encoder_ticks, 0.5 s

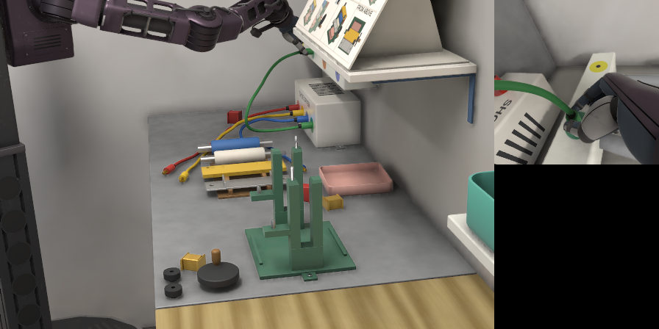R joints 69 27 -54 57 52 -53 -43, 723 -196 1032, 45 -40 -80, 60 80 -6, 4, tips 12 27 104, 14 51 105, 6 38 52, -9 36 47, -18 35 43. Torso joints 736. Base. Camera -582 -1791 1447, 53 78 -34, 81 -58 -5
2830,2353,1433,2699,2636,1443,1554,4,12,27,104,14,51,105,6,38,52,-9,36,47,-18,35,43,736,0,0,2048

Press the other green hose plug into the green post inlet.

2829,2354,1433,2701,2634,1442,1557,15,12,20,104,14,59,104,6,37,57,-9,33,50,-17,33,45,736,0,0,2048
